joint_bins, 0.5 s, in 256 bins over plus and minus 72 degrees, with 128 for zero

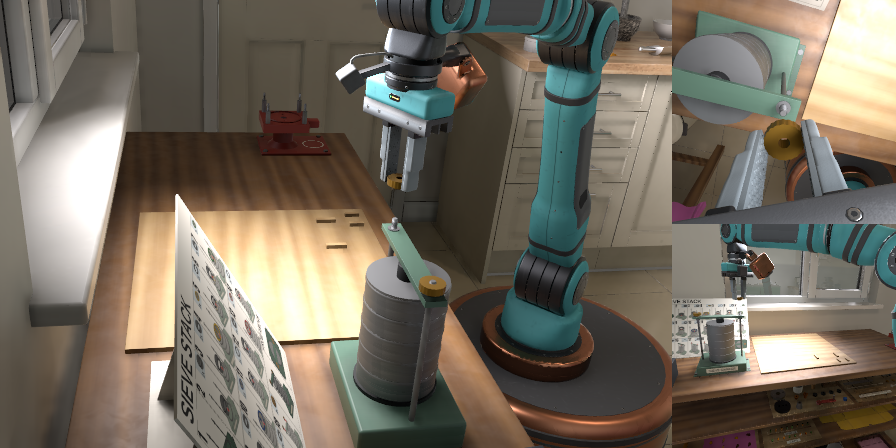R joints -30 13 71 0 96 -168, 684 355 307, 0 0 -100, 30 -96 0, 28. Camera 1098 1099 647, -37 -82 -44, -93 37 7

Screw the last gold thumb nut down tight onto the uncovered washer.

128 127 137 128 120 128 43
